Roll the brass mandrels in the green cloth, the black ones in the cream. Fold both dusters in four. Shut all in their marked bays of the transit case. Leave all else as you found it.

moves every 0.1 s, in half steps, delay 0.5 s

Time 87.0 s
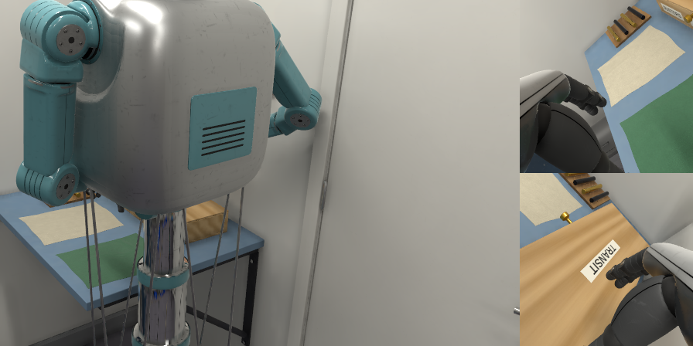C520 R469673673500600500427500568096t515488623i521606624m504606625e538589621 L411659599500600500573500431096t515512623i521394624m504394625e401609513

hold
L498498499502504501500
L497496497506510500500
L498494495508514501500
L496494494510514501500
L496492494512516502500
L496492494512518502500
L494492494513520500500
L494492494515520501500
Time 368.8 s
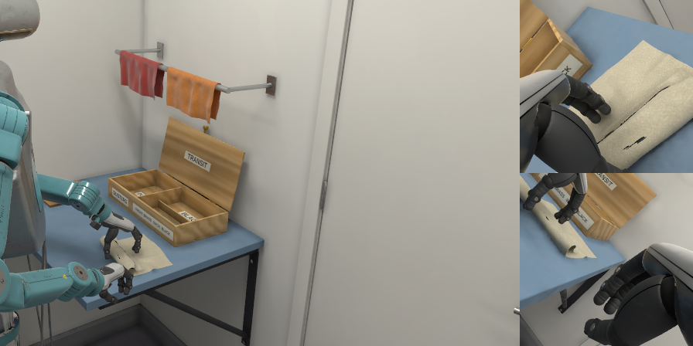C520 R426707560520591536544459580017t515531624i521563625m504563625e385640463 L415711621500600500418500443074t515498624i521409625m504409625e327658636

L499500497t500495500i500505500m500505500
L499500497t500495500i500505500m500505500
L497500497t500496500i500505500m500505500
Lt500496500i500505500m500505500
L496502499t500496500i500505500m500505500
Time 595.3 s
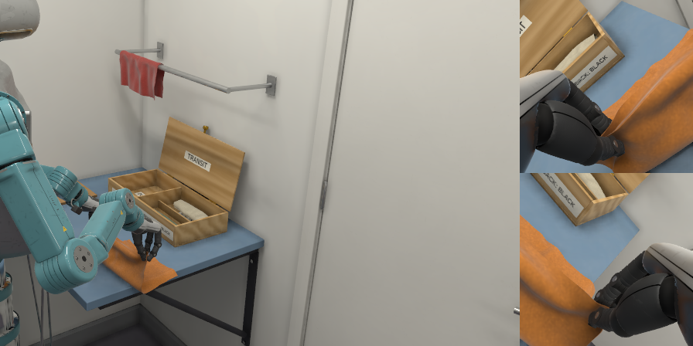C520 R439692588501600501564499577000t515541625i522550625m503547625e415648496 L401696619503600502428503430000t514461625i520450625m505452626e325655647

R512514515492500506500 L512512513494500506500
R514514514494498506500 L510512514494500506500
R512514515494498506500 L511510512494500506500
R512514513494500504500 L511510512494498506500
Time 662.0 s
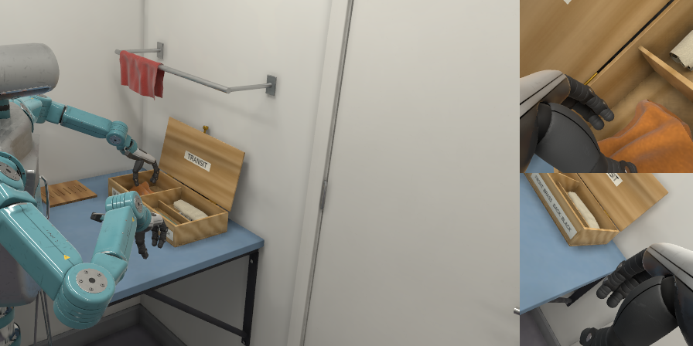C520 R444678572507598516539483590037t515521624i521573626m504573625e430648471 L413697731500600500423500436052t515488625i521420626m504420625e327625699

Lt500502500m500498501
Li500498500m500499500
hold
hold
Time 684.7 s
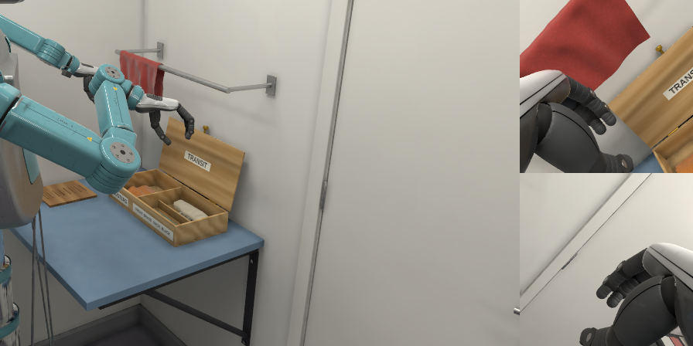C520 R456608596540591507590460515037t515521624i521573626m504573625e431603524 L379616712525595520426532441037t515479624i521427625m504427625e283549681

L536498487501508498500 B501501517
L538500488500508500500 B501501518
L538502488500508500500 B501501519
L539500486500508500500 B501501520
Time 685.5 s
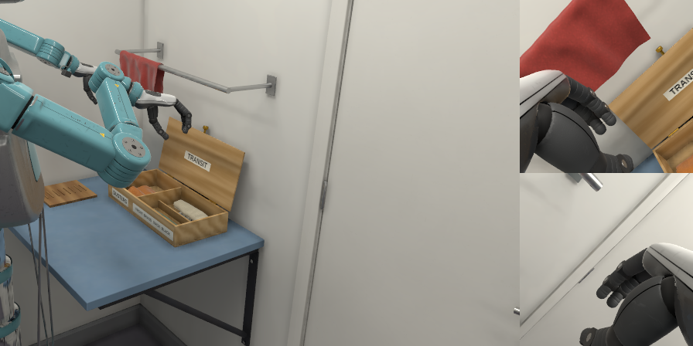C520 R453608608539591510588460523037t515521624i521573626m504573625e435603534 L379616712525595520426532441037t515479624i521427625m504427625e280554683

L546500484500510500500 B501501523
L548498485500510500500 B501501523
L548500483500510500500 B501501523
L548500483500510500500 B501501524
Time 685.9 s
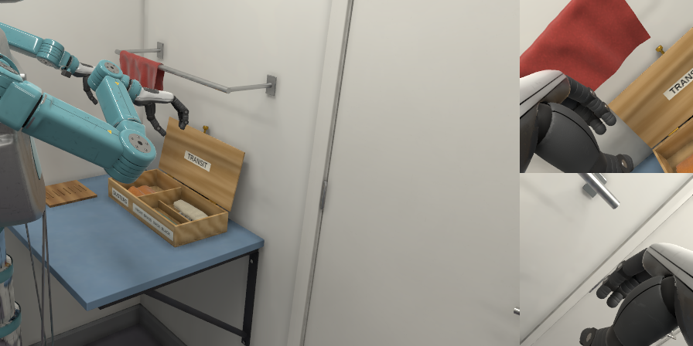C520 R450608616538591513587460529037t515521624i521573626m504573625e437603541 L379616712525595520426532441037t515479624i521427625m504427625e278559684

L548500483500510500500 B501501524
L548498483501510498500 B501501524
L548498483501510498500 B501501524
L548500483500510500500 B501501524
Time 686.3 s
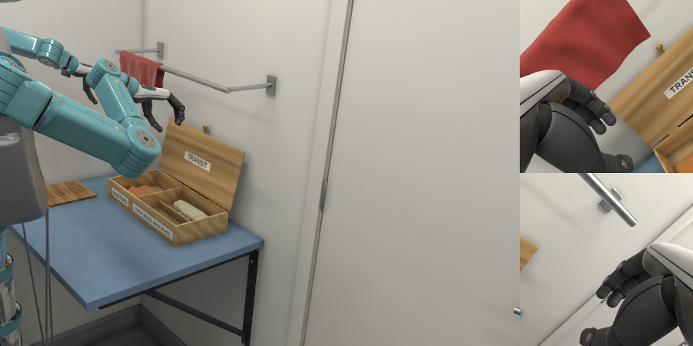C520 R446608624537591515584460535037t515521624i521573626m504573625e438603548 L379616712524595520426531441037t515479624i521427625m504427625e277565685

L548500483500510500500 B501501524
L550500484500508500500 B502501524
L550500484500508500500 B502501524
L548500483500510500500 B501501524
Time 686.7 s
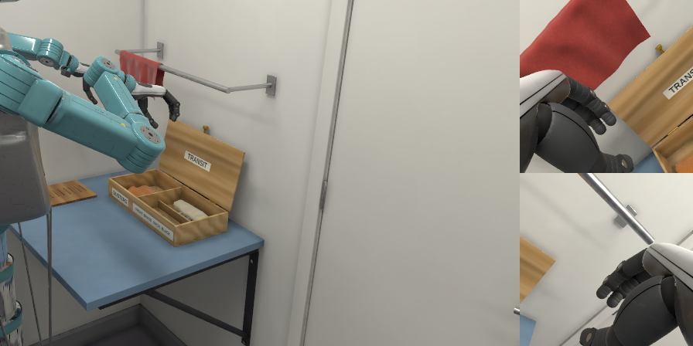C520 R441608632536591518582460541037t515521624i521573626m504573625e439603556 L379616712525595520426532441037t515479624i521427625m504427625e276570684

L546500482500510500500 B501501524
L545500482500510500500 B501501523
L546500484501510498500 B501501522
L547500487501510498500 B501501522
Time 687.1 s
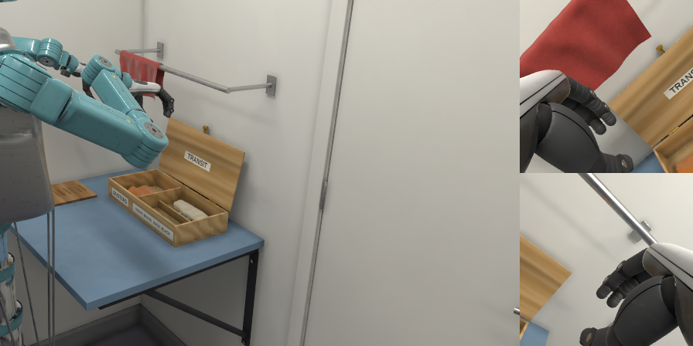C520 R436608640535591521578460547037t515521624i521573626m504573625e440603564 L379616712525595520426532441037t515479624i521427625m504427625e275576684

L545500486500508500500 B501501522
L541500485500508500500 B501501522
L541500485500508500500e537502511 B501501521
L541500487500508500500 B501501520
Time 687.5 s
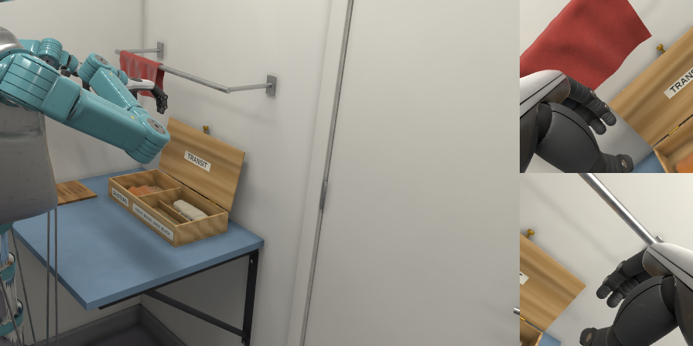C520 R430608648533591523575460553037t515521624i521573626m504573625e440603572 L378616712524595520426531440037t515479624i521427625m504427625e275580682

L541500487500508500500 B501501519
L536500487500508500500 B501501518
L536498487500508500500 B501500518
L534500489500506500500 B500500517
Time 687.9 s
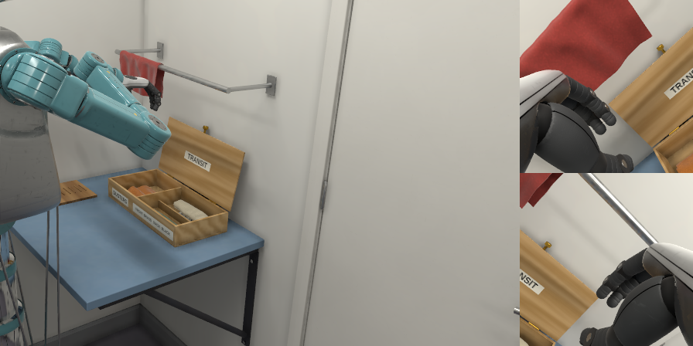C520 R425608654531591526571460558037t515521624i521573626m504573625e439603580 L378616712525595520426532440037t515479624i521427625m504427625e275583681

L534500489500506500500 B500501516
L529500489501506498500 B501501515
L526500492501506498500 B501501514
L526502492500506500500 B501500513
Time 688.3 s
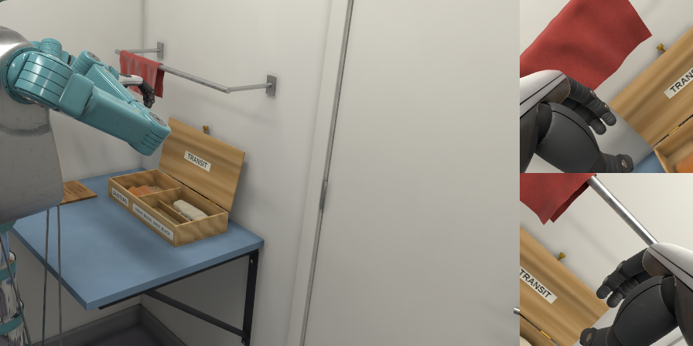C520 R419608660530591527567460562037t515521624i521573626m504573625e438603586 L378616712525595520426531440037t515479624i521427625m504427625e276584680

L526500492500506500500 B501500512
L524500492500504500500 B500501511
L520500492500504500500 B500501510
L515500495500504500500 B500500509
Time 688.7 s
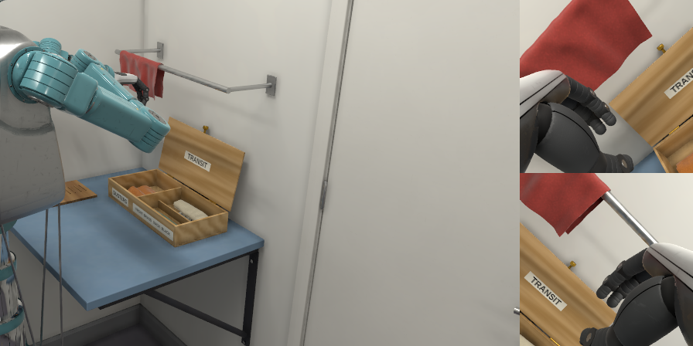C520 R414608664528591529564460566037t515521624i521573626m504573625e437603591 L378616712525595520426532440037t515479624i521427625m504427625e276585678

L514500496 B501500507
L517498495500502500500 B501500506
L512498496500502500500 B500500505
L507500498500502500500 B500500504
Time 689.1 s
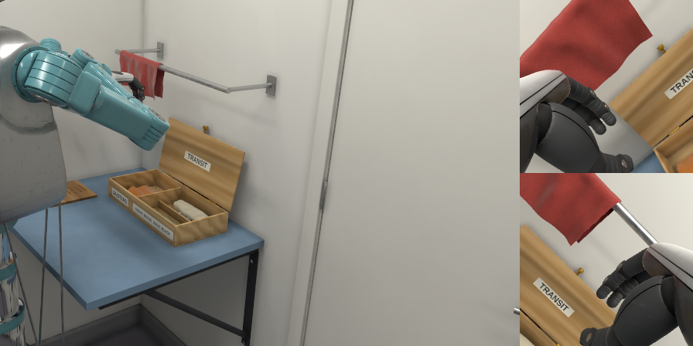C520 R411608667527591530561460568037t515521624i521573626m504573625e436603595 L378616712525595520426532440037t515479624i521427625m504427625e276586677

L503500497 B500500503
L503500499
hold
hold
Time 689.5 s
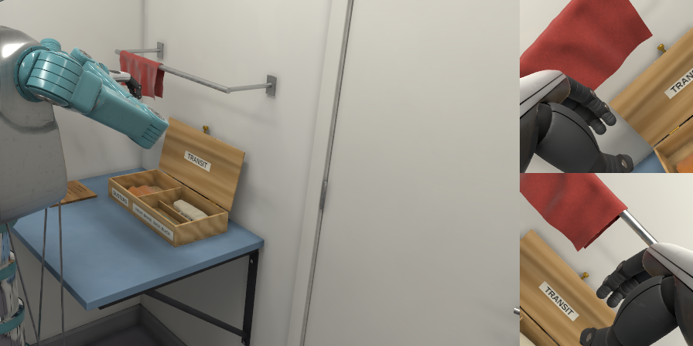C520 R408608669526591531560460569037t515521624i521573626m504573625e435603598 L378616712525595520426532440037t515479624i521427625m504427625e276586676

L500500500
hold
hold
R498492506 L499490504
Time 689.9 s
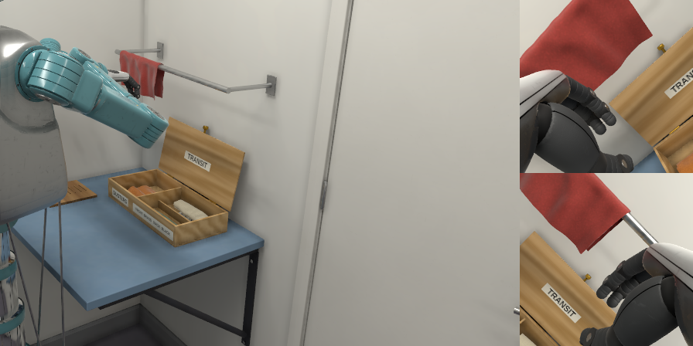C520 R407608669526591531559460570037t515521624i521573626m504573625e435603599 L378616712525595520426532440037t515479624i521427625m504427625e276586675

R494482511501502498500 L497480508501500498500
R492476516503502497500 L496476511503500497500
R493474519 L497476514503500497500
R495474520503502499500 L498472516
R495472520503502497500 L498468516503500497500
R496472522503502497500 L498468516
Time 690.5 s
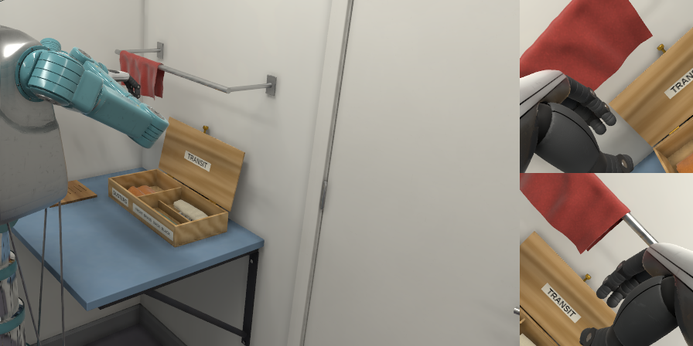C520 R407607670526591531559460570037t515521624i521573626m504573625e435603599 L378615712525595520426532440037t515479624i521427625m504427625e276586676

R496470524503502497500 L498466518501500496500
R497470527503502497500 L500464519504500495500
R499470527503502497500 L499466521504500495500
R498470529503502497500 L500464523503502497500
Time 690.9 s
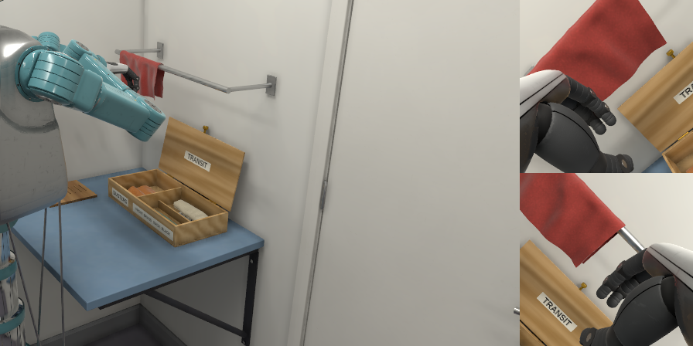C520 R406602674528591532559457568037t515521624i521573626m504573625e432600603 L378610715527594521427534441037t515479624i521427625m504427625e276584676

R500470530505502498500 L502464524503502497500
R502472530505502498500 L502464524504500495500
R504472531503502497500e493470514 L502464524504500495500
R504472531e497460516 L502464524503500497500
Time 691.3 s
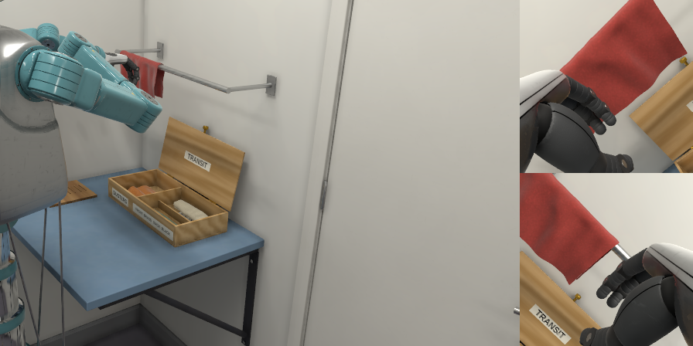C520 R405595679531589534559455566037t515521624i521573626m504573625e429595607 L377602719529593524428538442037t515479624i521427625m504427625e276581677

R506472532502502501500e499454515 L503464527503500497500
R509472535e499450515 L503462527
R510472537499502502500e495446515 L503460529
R512472538497502501500e493448513 L504460531
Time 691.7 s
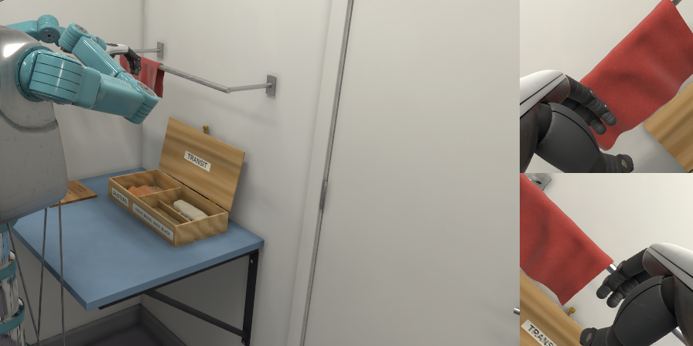C520 R406589685533587535560452564037t515521624i521573626m504573625e426590611 L378595724532591526429541443037t515479624i521427625m504427625e277579678

R515474537499502502500e492454510 L506462532
R518482534499502502500e493458508 L508470530
R518488532499502502500e497462503 L512476527
R522492529497500503500e499462502 L514486526499500502500
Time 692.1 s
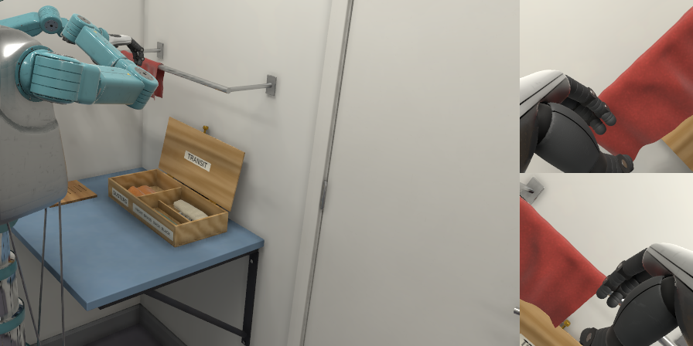C520 R407583693534587535560451563037t515521624i521573626m504573625e426581614 L378587730534590527429544444037t515479624i521427625m504427625e280575679

R524496528496500505500e500468500 L519494524497500503500
R527500526495500507500e497472501 L524498523497500503500
R525502526494500506500e494474500 L524502523496500505500
R524502523494500506500e494468500 L524502523496498505500
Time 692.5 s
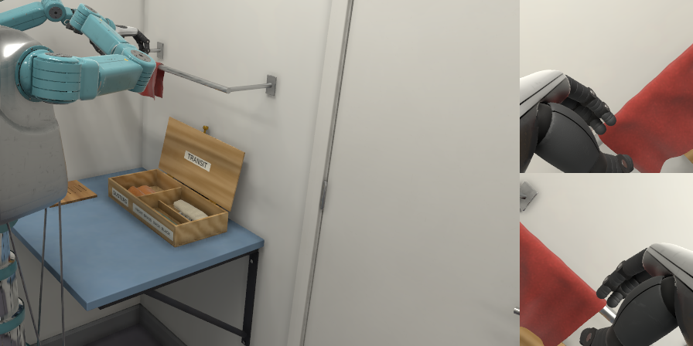C520 R410578701534588533562453562037t515521624i521573626m504573625e424570616 L380579737534590527429544444037t515479624i521427625m504427625e285570680

R522502521495500507500e493474502 L522504522496498505500
R521502520496500505500e490484503 L522504522499500504500
R517504517496498505500 L519502519499500504500
R511504510 L511502510
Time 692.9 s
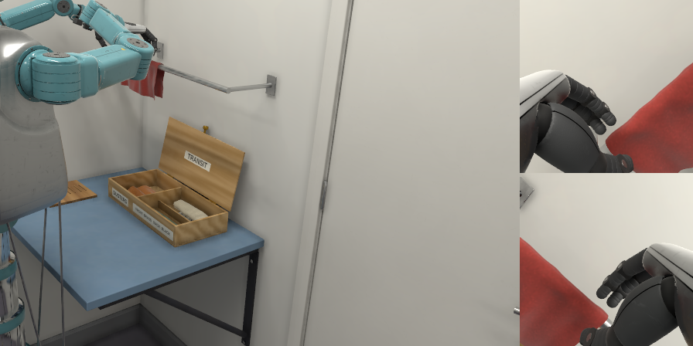C520 R415577707531590530564457563037t515521624i521573626m504573625e423563617 L384577742533591525428541444037t515479624i521427625m504427625e293567680

hold
hold
hold
hold
